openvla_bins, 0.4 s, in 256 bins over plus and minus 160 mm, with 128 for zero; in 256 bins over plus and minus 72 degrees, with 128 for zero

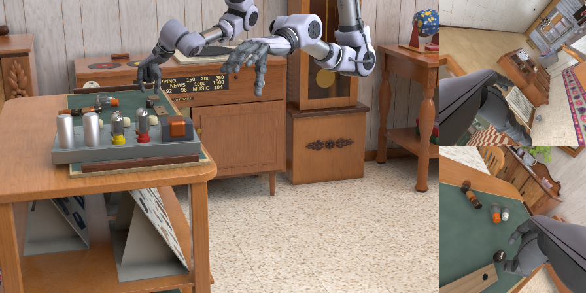R -236 -196 2237, 2 95 31, -81 -17 57, 21, tips 15 21 125, 23 72 126, 5 44 74, -11 40 66, -27 38 59. L 54 -153 1517, -39 91 -16, 64 39 67, 96, tips 15 12 123, 26 -105 124, 5 -106 125, -16 -106 122, -40 -102 103. Base. Camera 573, -2 -95 -31

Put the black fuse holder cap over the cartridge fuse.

127 149 135 128 117 124 55 128 130 128 128 126 128 128 128 128 128 128 128 128 128 128 128 128 128 128 128 128 255 128 128 128 128 128 128 128 128 128 128 128 128 128 128 128 128 128 128
